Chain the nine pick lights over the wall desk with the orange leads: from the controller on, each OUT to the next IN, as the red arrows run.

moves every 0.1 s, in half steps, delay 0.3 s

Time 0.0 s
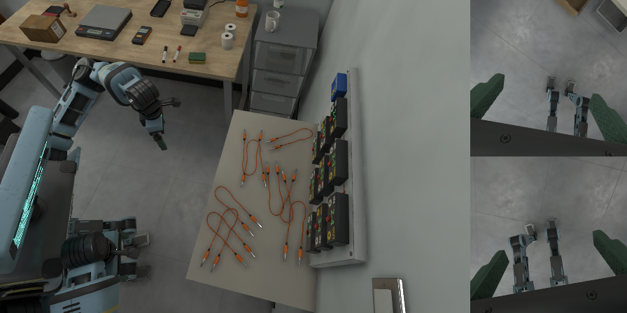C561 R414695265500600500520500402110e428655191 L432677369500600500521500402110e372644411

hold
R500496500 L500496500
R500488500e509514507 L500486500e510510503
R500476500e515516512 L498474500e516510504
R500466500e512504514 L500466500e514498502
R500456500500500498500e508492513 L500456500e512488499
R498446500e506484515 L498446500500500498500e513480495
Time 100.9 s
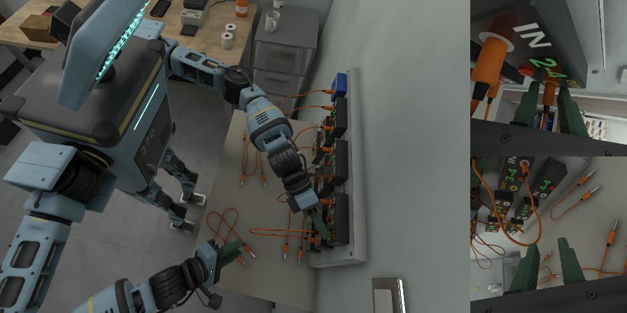C561 R504674270577548542487576437025e391632220 L557652275548542423488416447024e501633389

hold
L500500500
hold
hold
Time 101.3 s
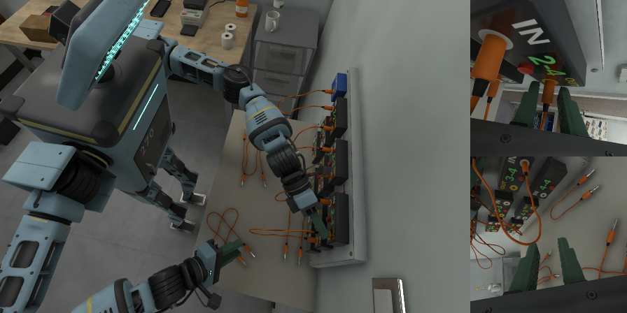C561 R503674270577548542487576437025e391632220 L557652275548541423487416447024e501633389

hold
hold
hold
R494522510498502500500 L486490518
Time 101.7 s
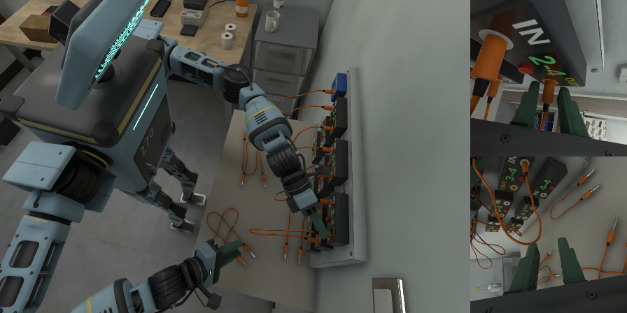C561 R503674270577548542487576437025e391632220 L557652275548541423487416447024e501633389

R488542521 L474480537
R486550528498502500500 L471476546
R485548526497504503500 L471480542
R492538520495508503500 L470484538501500504500
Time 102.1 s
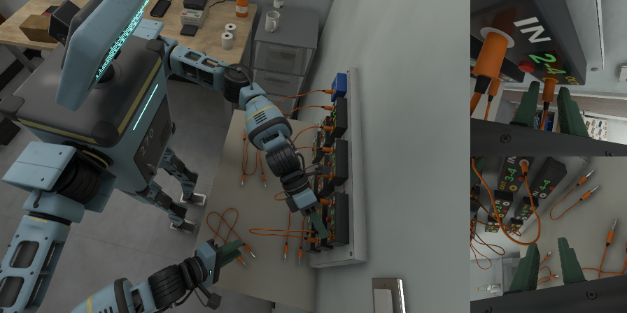C561 R503676270577548542487576436025e391632220 L556651277548542423488416447024e503633392

R501530512490512502500 L472488537501500506500e512490544
R504524509488514503500 L472490537501498506500e510490543
R504524509489514505500 L470492540501498506500e507494541
R504526509485520506500 L454502552500498516500e508500554
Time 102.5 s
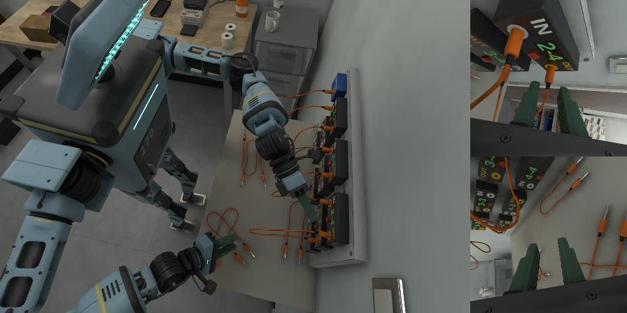C561 R500686276577551538483574435025e394634220 L549647286548542423488416447024e507632404

R507528511479526509500 L439518567500494527500e508506564
R507528513478530511500e572526508 L433530573502492534500
R505528513478530513500e581528512 L435532572502492536500
R505530511479530515500 L440534569502494536500
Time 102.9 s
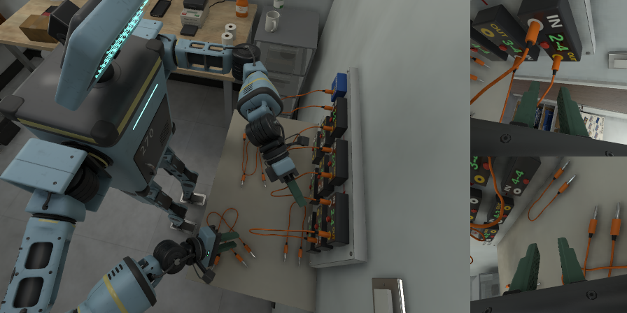C561 R501692278579557520471565430025e404636220 L540646298545547424498415447024e509631418

R505530511479530515500 L445538566503494538500
R504528509479530515500 L455532564500492537500
R504530509480530519505 L463536564500492537504
R505530511482530521500 L469536562500492537500e490516556
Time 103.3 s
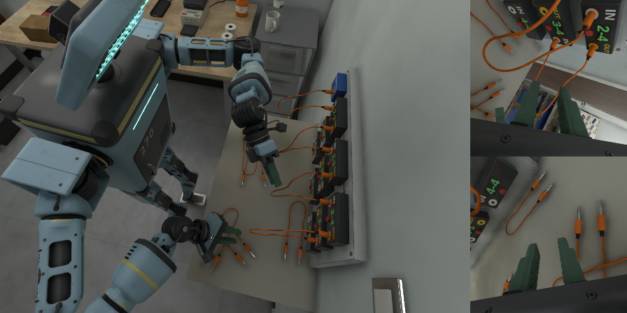C561 R502699281574566493449550430025e423642224 L526653313535558427523419446024e510635431

R505530511484528520505 L475534561502492536505
R507530511484528520500 L478532558502492536500
R507530511485530522503 L478534558500494537503
R509528510486530522500e565516559 L479534560500494537500
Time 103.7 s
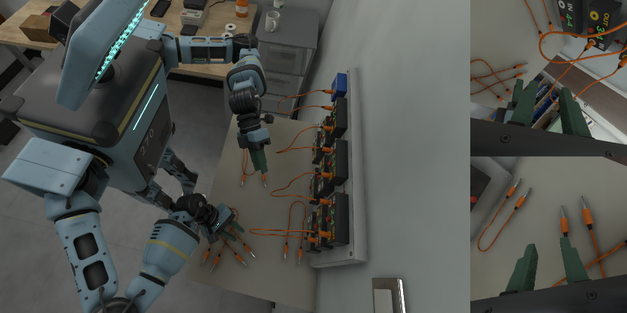C561 R503704283562572471431534436030e438646232 L519659326524566429544427448028e508639441

R512528509489530523505 L479534560502492536503
R530526505491528523500 L478532558502492536500
R551526501492524520503 L477534559500492537503
R580516490494514512500 L479532560500492537500
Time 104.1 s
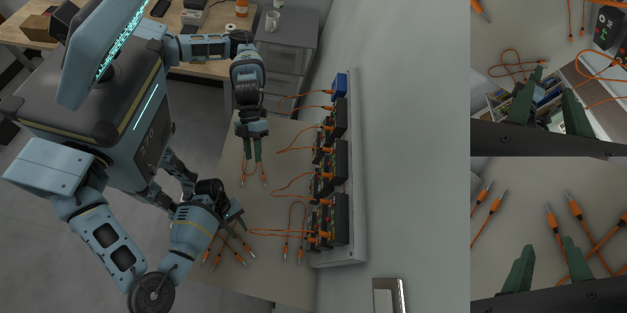C561 R505711286542576451414515451037e453651244 L514667339509571430565443450035e505644453

R600506481499504504500e534490541 L481532560502494534500
R610500477e532484540 L483532559502494534500
R609498475e531490546 L486534556500492537500
R597498478e528494549 L493530549501494533500
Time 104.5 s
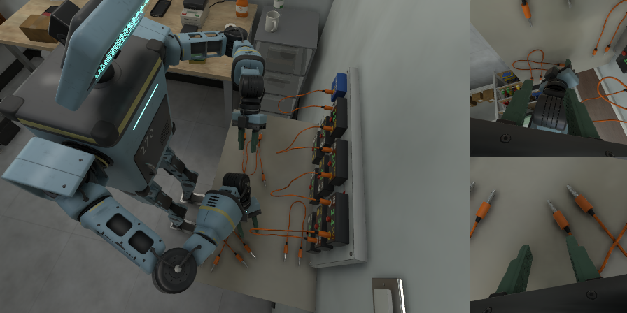C561 R516716285521578440406500466045e463654256 L510674352494572431581464455041e499648465

R582498481e525496546 L497524542502494526500
R551498488 L502522534501494522500
L503520532501496520500
R503498497 L503510520501498512500
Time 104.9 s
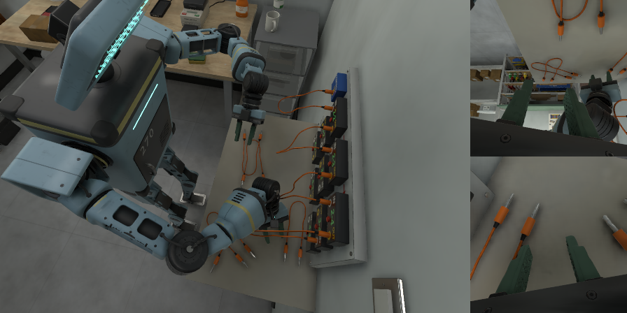C561 R538716281520578441406499467045e470652266 L507681364479569431590486459041e492651474

R500500498500500498500
hold
L500502500500500500500
R502502498 L500500500
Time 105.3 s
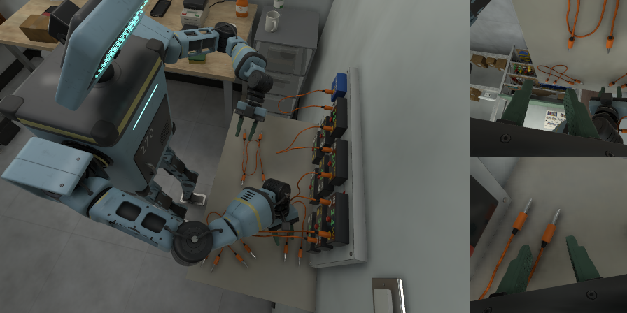C561 R545716279521578441406500466045e472651270 L507684371472566430592499462041e488652478

R508518488500498500500
R515534474
R513536475
R510524481500498500500
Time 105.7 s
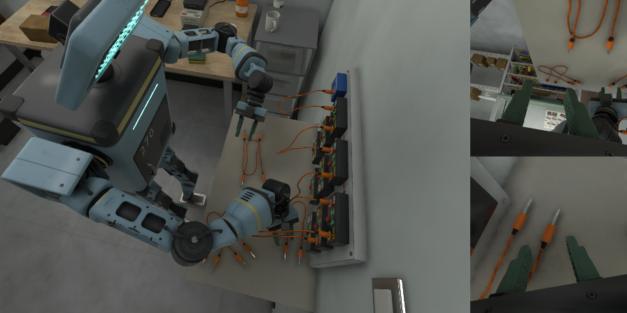C561 R545716279521578441406500466045e472652270 L507685371471566430592500462041e488653478

R504512491 L500500500
hold
hold
R500502498500500500460
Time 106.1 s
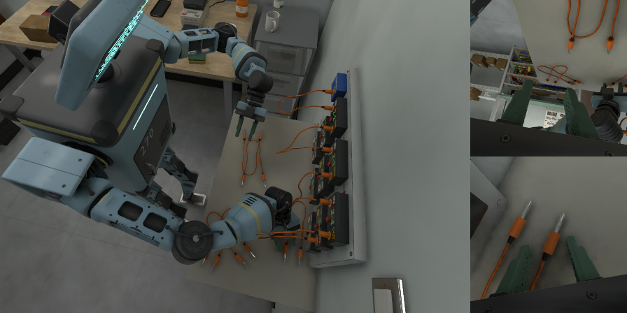C561 R547723274522578441406500465045e472655271 L507685371471566430592500462041e488653478

R500502498500500500460
R500502498500500500461
hold
hold
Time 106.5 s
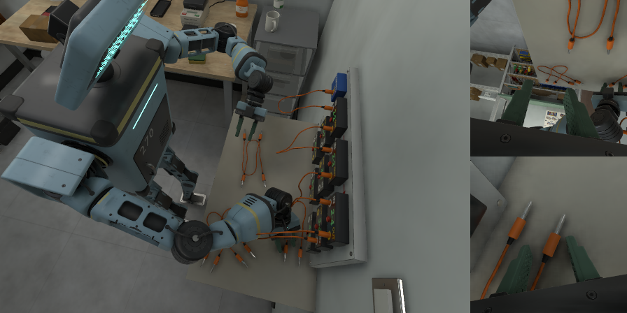C561 R547723274522578441406500465039e472655271 L507685371471566430592500462041e488653478

hold
hold
hold
R479480505
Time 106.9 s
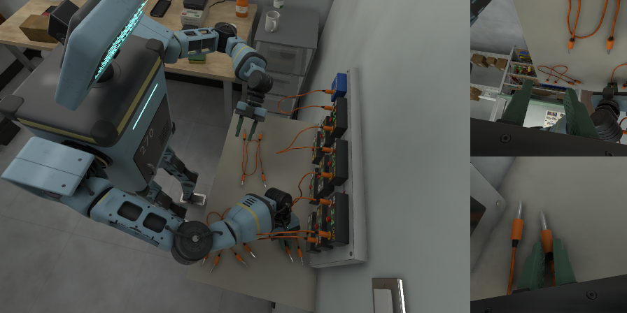C561 R547723274522578441406500465013e471655271 L507685371471566430592500462041e488653478

R453460511
R425460515e476476442
R404478520e471486443
R394488522e468498448
R394492522e467504456
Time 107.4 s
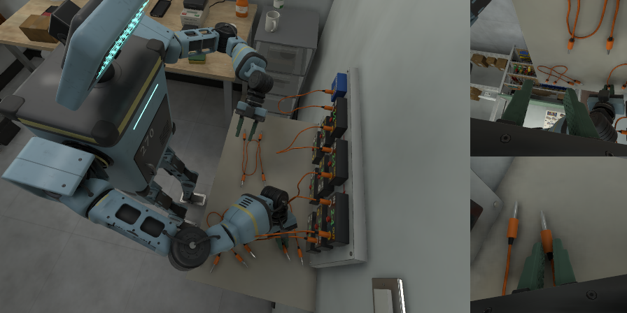C561 R542719275522578441407500464013e470653266 L507685371471566430592500462041e488653478

R394490522e471504462
R397482524500498500500e472500467
R409462525502492498500e474492469
R428436527503486493500e485464471
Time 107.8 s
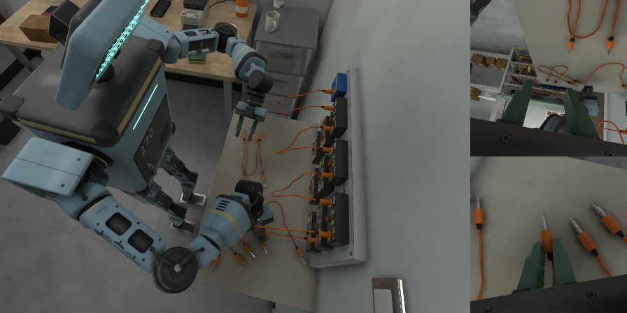C561 R518715280523578441407500464013e461652252 L507685371471566430592500462041e488653478

R455418527504480491500e499426478
R479402523504476491500e500410482
R497392521506474490500e489418480
R504394519506472490500e481434478
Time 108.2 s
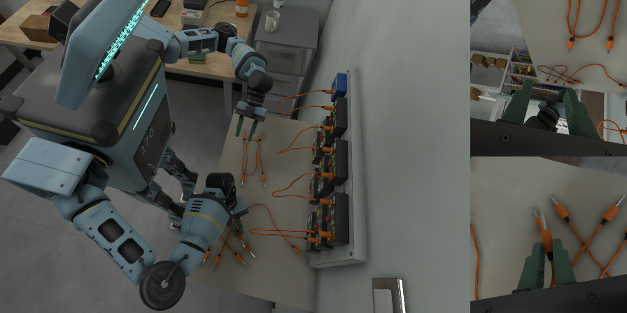C561 R502707285529578444409503458013e457648247 L507685371471566430592500462041e488653478

R511394520506472490500e477442479
R511392520508472490500e473444480
R511394520508472492500e468446479
R511394520508472492500e466452479 L496500493
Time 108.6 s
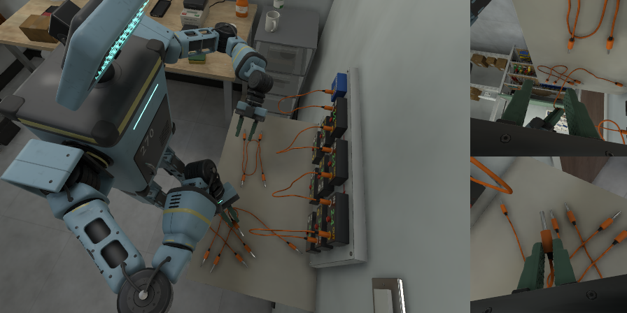C561 R500682291546577456421513440013e454628241 L507685371471566430592500462041e488653478

R511392520508472492500e465454481 L482498459
R508394519510472491500e463458484 L466502422
R510394518510474491500e466464485 L461502400e544508432
R510394518511472493500e469468489 L464500397
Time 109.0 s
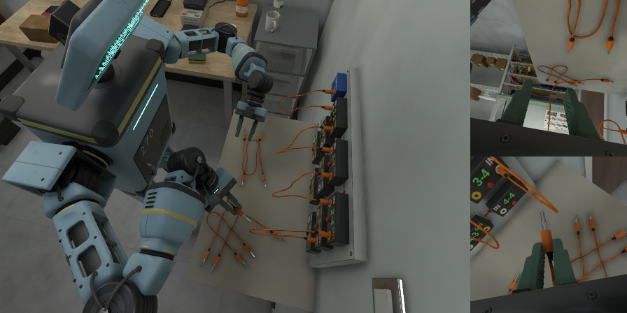C561 R502661295558576470435521427013e449620238 L507684370472566430592500462041e489653478

R511394520511472493500e477478491 L470498398
R511394520511472495500 L474500397
R512396518511472495500 L483500397
R510394518513474495500 L490498402
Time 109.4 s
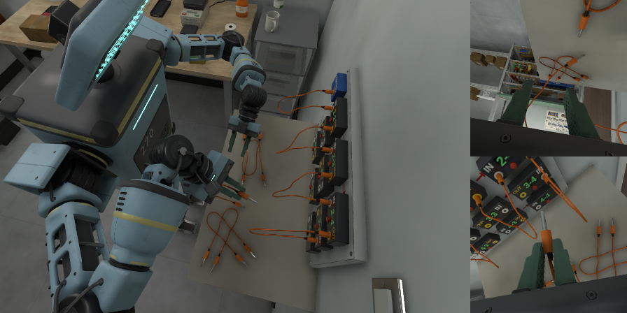C561 R504638299566574489453530417013e441611235 L499685351471566430592500462041e497655464

R508410517511476495500 L497502416
R507428515507480496500 L506500435
R504460509504490499500 L506498464
R503488505502498500500
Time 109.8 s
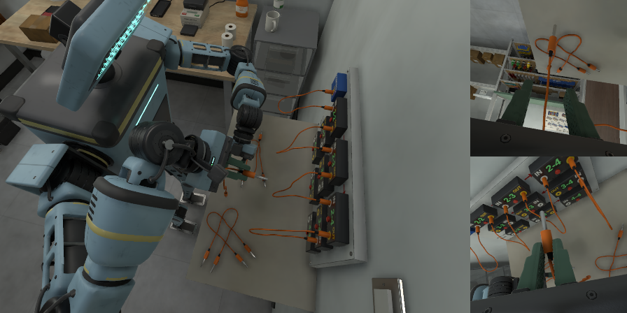C561 R506612304569571512474541413013e439606235 L495685326471566431592500461041e505657439

hold
L500500502
hold
R500500498
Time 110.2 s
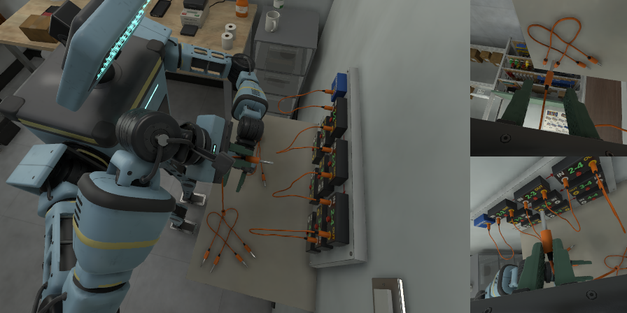C561 R507605306569570519480543412013e440605236 L496685319471566430592500462041e506657434

hold
hold
hold
hold
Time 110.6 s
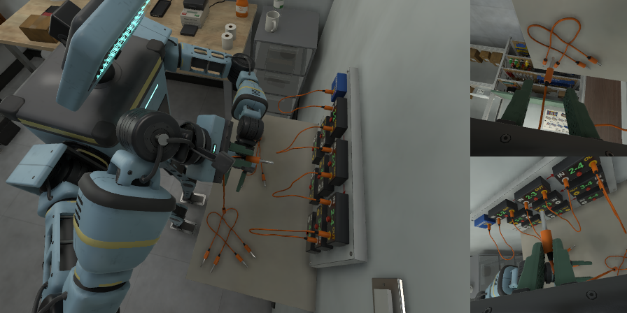C561 R507605305569570519480543412013e440605236 L496685319471566430592500462041e506657434

hold
hold
hold
hold
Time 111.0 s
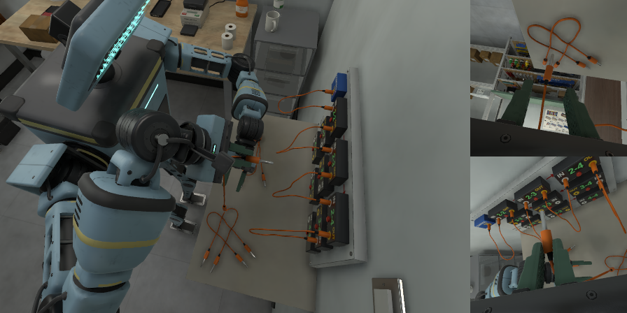C561 R507605305569570519480543412013e440605236 L496685319471566430592500462041e506657434

hold
hold
hold
hold
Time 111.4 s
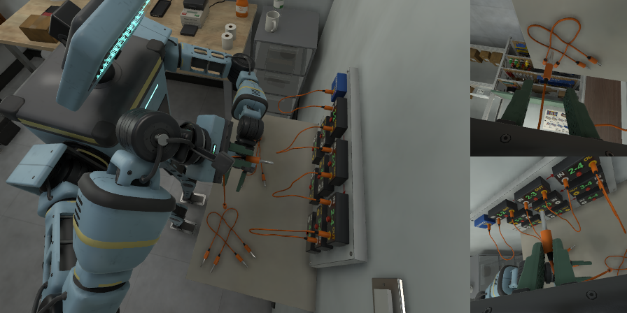C561 R507605305569570519480543412013e440605236 L496685319471566430592500462041e506657434

hold
hold
hold
hold
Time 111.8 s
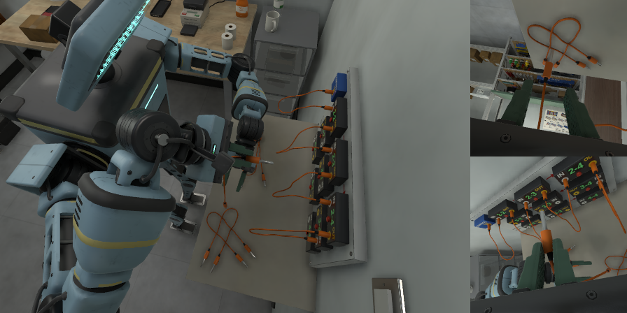C561 R507605305569570519480543412013e440605236 L496685319471566430592500462041e506657434

hold
hold
hold
hold
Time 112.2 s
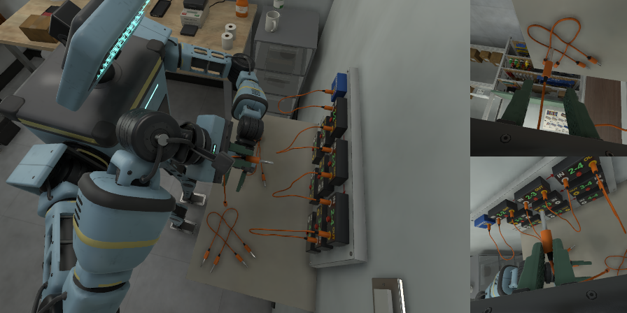C561 R507605305569570519480543412013e440605236 L496685319471566430592500462041e506657434

hold
hold
hold
hold
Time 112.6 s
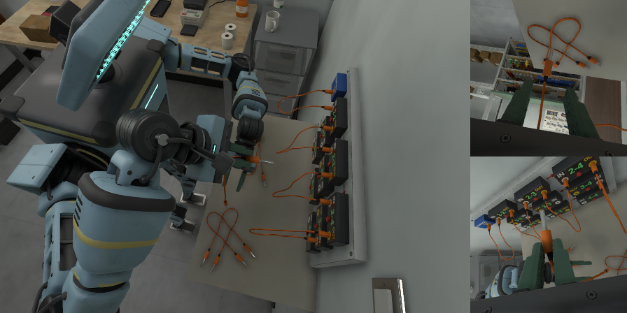C561 R507605305569570519480543412013e440605236 L496685319471566430592500462041e506657434

hold
hold
hold
hold
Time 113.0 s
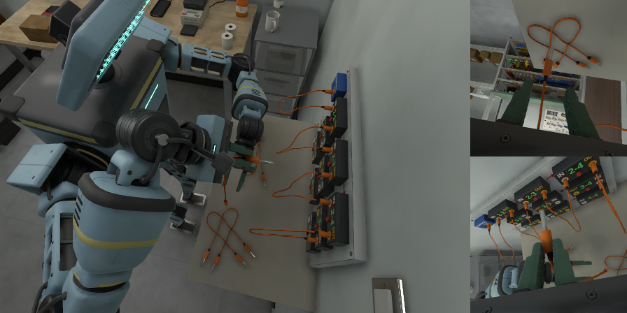C561 R507605305569570519480543412013e440605236 L496685319471566430592500462041e506657434

hold
hold
L491524486497500497500e496506491
L483546471497500495500
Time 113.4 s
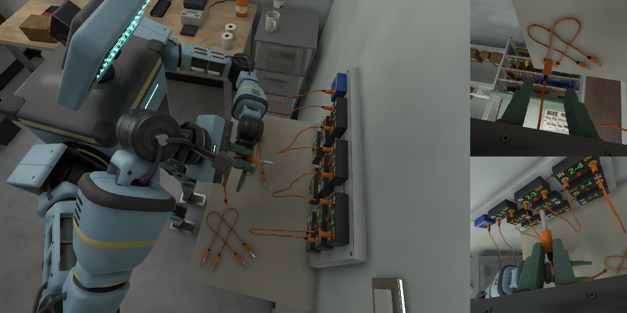C561 R507605305569570519480543412013e440605236 L496685319471566430592500462041e506657434

L479550464497500497500
L481542461
L489530468
L491520479
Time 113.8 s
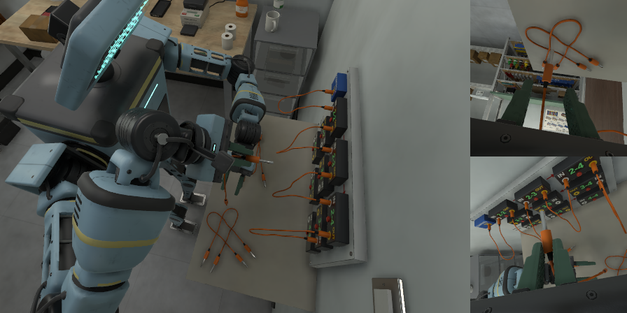C561 R507605306569570519480543412013e440605236 L493691315473565429592497462041e504660431

L496510491
hold
L500500500
L500500500500500500460
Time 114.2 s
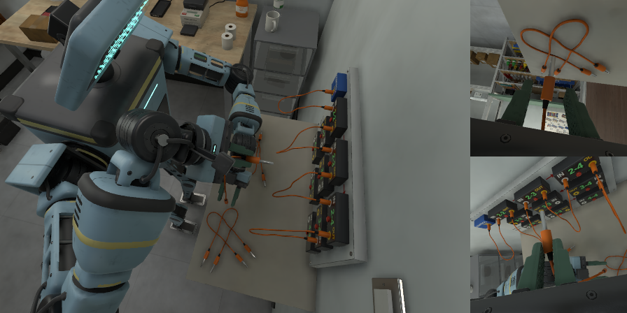C561 R507605305569570519480543412013e440605236 L491697309473565429592497462041e503663426

hold
L500500500
hold
hold
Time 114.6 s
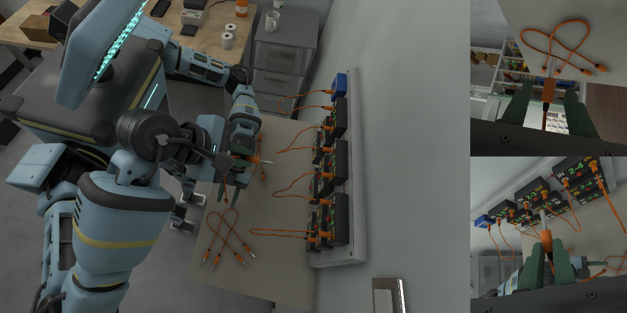C561 R507605305569570519480543412013e440605236 L491697309473565429592497462035e503663426

hold
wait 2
R503538493506500499500 L508490508500504484500
R508576488514500497500 L514480517501508469500
R507592486518500498500 L517476519502510465500
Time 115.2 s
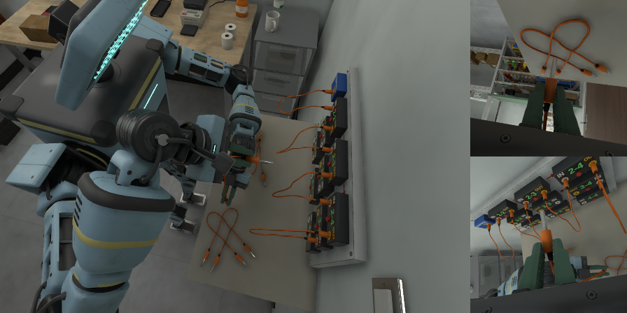C561 R507605305569570519480543412013e440605236 L491697309473565429592497462013e503663426

R505590487516498498500e459558466 L519476518503510467500
R506590490516498496500e458554471 L517476521503510467500e513460511
R505592495516500496500e462554476 L518478523502510465500
R504592499516500496500e467552483 L519478520502510465500
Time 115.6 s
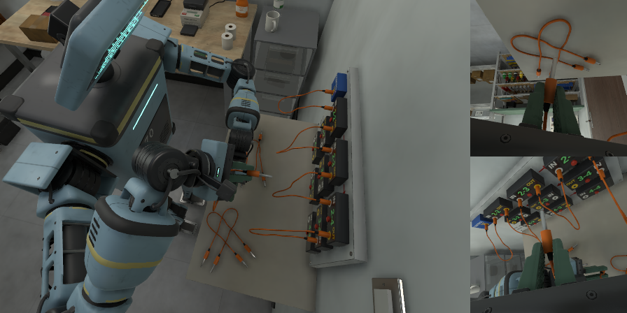C561 R508620303570567525481552417013e435615230 L494693313483570431587478457013e505658428

R505592503516500498500e470550486 L521478518502510465500
R504590509516500496500e475546491 L523474519502508465500
R503588514516500496500 L523476519503508467500
R502590518516500498500 L521480520503510467500
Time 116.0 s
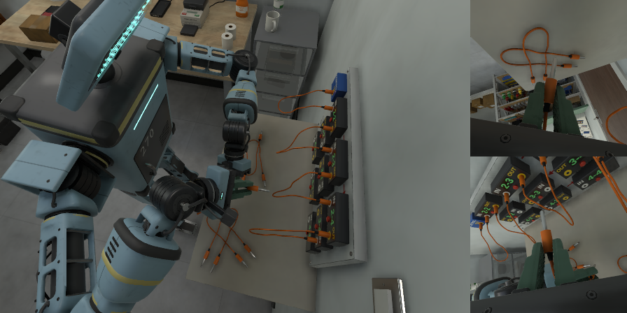C561 R510643302572561534483563424013e426629224 L498687318500574432573454449013e508649431

R503588522514500497500 L523478519502510465500
R512586524514500497500 L523476519502508465500
R526576523514500497500 L522476517502508465500e501474514
R553552508510500498500 L523478519503510467500e500474516
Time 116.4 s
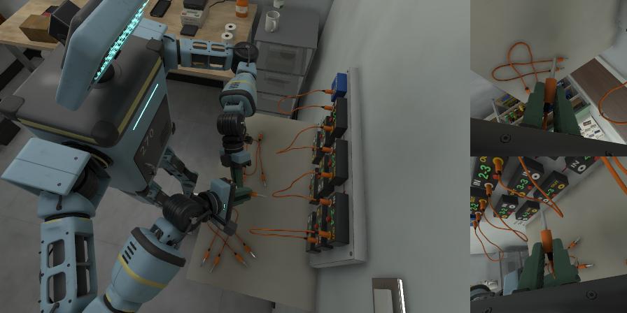C561 R510660305573556540484570431013e423637224 L503683321513573433558440445013e509645434

R577528495 L523476519502510465500e500478518
R589512486502500500500 L523478519502508465500e498484519
R588504482 L523478519503508467500e498486519
R576496483500500500500 L523476519503510467500e497486521
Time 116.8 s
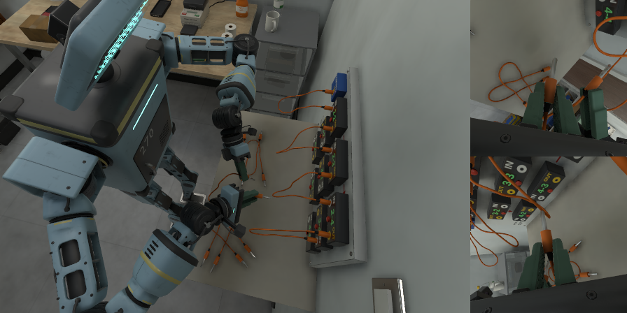C561 R521675308574551545486576437013e429647227 L508677326529568433532427440013e509639439

R558500487 L524480517502510465500e497490523
R533498492 L532476515500510465500e495488524
L542480511501508467500e497492521
R500500500 L562492494502506471500e499498506
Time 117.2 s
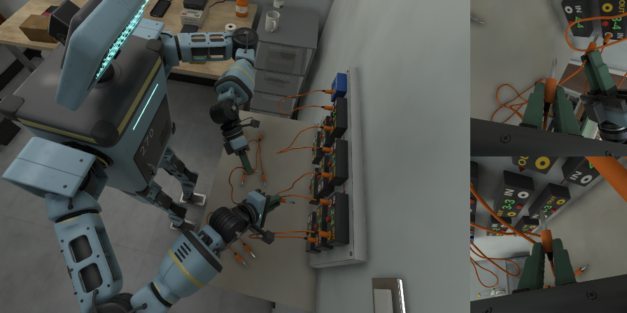C561 R538675305573551545486576437013e438646231 L513672330542560431508422438013e508636443

L581506475501506477500e503504487
L587518459499504488500e507508468
L585526450e508512453
L571524453e507510451
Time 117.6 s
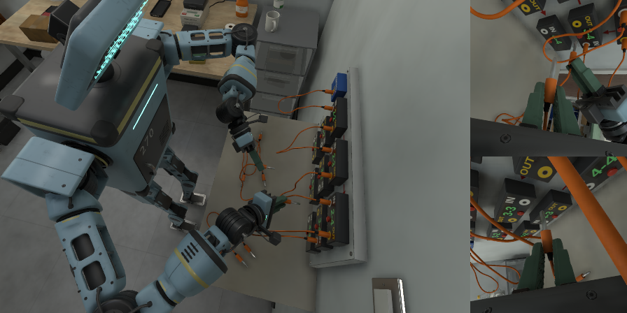C561 R539675304574551545486576437013e439646232 L524670330549551429489423437013e508635445

L555520463500500500500e505506458
L530516479
hold
L500500500
